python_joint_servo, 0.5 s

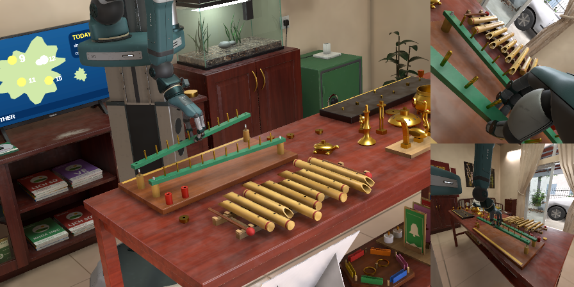R joints -60 53 136 -47 -1, 241 346 894, 1 0 -100, 49 87 1, 17, tips 15 30 124, 24 62 125, 6 62 125. Torso joints 801. Base. Camera 1891 1069 1551, -87 -34 -36, -33 94 -10
arm.servo_j([-1.051, 0.928, 2.372, -0.814, -0.014])
arm.gripper.move(0.017)
arm.move_thumb(0.015, 0.030, 0.124)
arm.move_index(0.024, 0.062, 0.125)
arm.move_middle(0.006, 0.062, 0.125)
torso.move(0.801)
base.move(0.000, 0.000, 0.000)

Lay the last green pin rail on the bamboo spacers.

arm.servo_j([-1.056, 0.930, 2.364, -0.800, -0.034])
arm.gripper.move(0.002)
arm.move_thumb(0.017, 0.050, 0.118)
arm.move_index(0.023, 0.052, 0.122)
arm.move_middle(0.006, 0.053, 0.121)
